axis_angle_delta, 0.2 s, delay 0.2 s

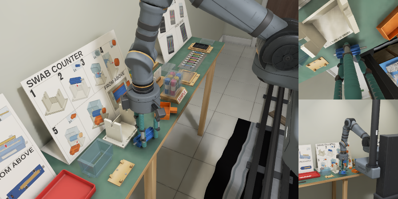R 536 70 29, -4 1 -100, 24 -97 -2, 51. Camera 250 584 636, 37 -70 -61, -89 -46 -1

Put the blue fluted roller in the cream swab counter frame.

position: 2.0 0.0 7.3; rotation: 0.05 -0.21 0.98 5.1; gripper: 3.7
